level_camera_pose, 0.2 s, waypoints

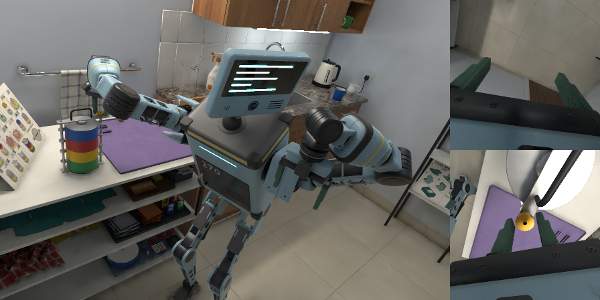R -411 657 1260, 0 100 0, -99 0 17, 37. L 297 496 683, 0 100 0, 82 0 -58, 110. Base. Camera 921, 10 50 86, 98 -20 0
R397664565500600500401500517037 L574624421500600500582500442110 B500500500

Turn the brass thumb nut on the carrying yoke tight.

R397664565500600500405500469037 L574624421500600500582500443110 B499500500
